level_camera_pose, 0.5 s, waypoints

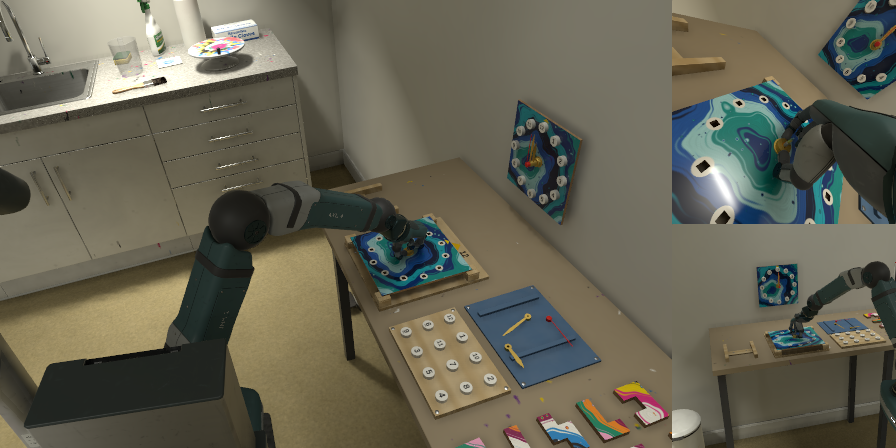R 109 853 964, -7 99 13, 86 -1 52, 6, tips 12 32 106, 19 62 108, 7 45 63. Base. Camera 872, -5 61 79, 100 9 0
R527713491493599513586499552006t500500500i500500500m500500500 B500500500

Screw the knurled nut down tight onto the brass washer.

R527714491490597522592500540000t509519489i502480488m500501499
